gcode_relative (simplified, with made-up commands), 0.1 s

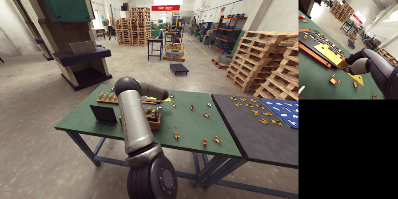R 102 -736 966, 16 -28 -95, -8 -96 27, 0, tips 12 33 105, 20 45 106, 5 45 105, -9 36 47. Base. Head -80 38. Camera 65 -89 1456, 14 -78 -62, -98 -17 0

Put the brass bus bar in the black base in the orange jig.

G91 G1 X18.2 Y-13.1 Z-7.4
